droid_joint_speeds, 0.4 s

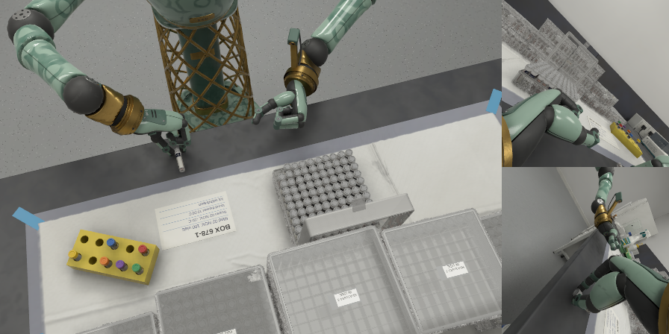R joints 101 38 90 68 -55 -68 -67, 487 -116 12, 24 6 -97, 1 100 7, 3, tips 12 27 105, 13 47 106, 6 37 55. L joints 98 46 64 106 -43 29 47, 510 36 57, 26 -97 0, -97 -26 0, 0, tips 13 -26 103, 19 -38 45, 5 -36 42. Torso joints 573. Camera 891 -72 705, -43 10 -90, 26 97 -2

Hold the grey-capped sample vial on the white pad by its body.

[0.02, -0.01, 0.00, -0.02, 0.01, -0.01, 0.00, 1.00, 0.000, 0.000, 0.000, 0.000, 0.000, 0.000, 0.000, 0.000, 0.000, 0.00, 0.00, 0.00, 0.00, 0.00, 0.00, 0.00, 0.99, 0.000, 0.000, 0.000, 0.000, 0.000, 0.000, 0.000, 0.000, 0.000, 0.000]
